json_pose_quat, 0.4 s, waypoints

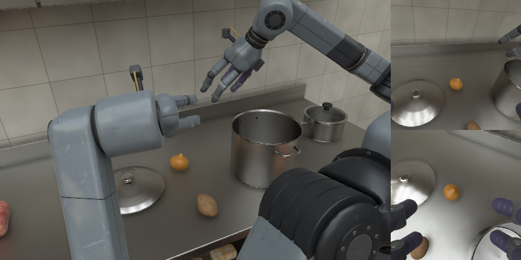R 642 62 354, 46 30 -83, 49 -87 -4, 88, tips 22 -55 176, 22 52 176, -22 52 176, -22 -52 176. L 465 318 397, 84 -33 -43, -30 -94 12, 151, tips 22 88 176, 22 -88 176, -22 -88 176, -22 88 176. Camera -105 462 699, 80 -33 -50, -40 -92 -2
{"right": {"position": [0.642, 0.062, 0.354], "rotation": [0.092, -0.928, -0.237, -0.273], "gripper": 0.088, "thumb": [0.022, -0.055, 0.176], "index": [0.022, 0.052, 0.176], "middle": [-0.022, 0.052, 0.176], "ring": [-0.022, -0.052, 0.176]}, "left": {"position": [0.465, 0.318, 0.397], "rotation": [0.134, 0.841, -0.098, 0.515], "gripper": 0.151, "thumb": [0.022, 0.088, 0.176], "index": [0.022, -0.088, 0.176], "middle": [-0.022, -0.088, 0.176], "ring": [-0.022, 0.088, 0.176]}}

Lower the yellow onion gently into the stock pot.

{"right": {"position": [0.698, 0.118, 0.225], "rotation": [0.080, -0.941, -0.217, -0.245], "gripper": 0.091, "thumb": [0.022, -0.056, 0.176], "index": [0.022, 0.055, 0.176], "middle": [-0.022, 0.055, 0.176], "ring": [-0.022, -0.055, 0.176]}, "left": {"position": [0.464, 0.317, 0.397], "rotation": [0.134, 0.841, -0.099, 0.515]}}
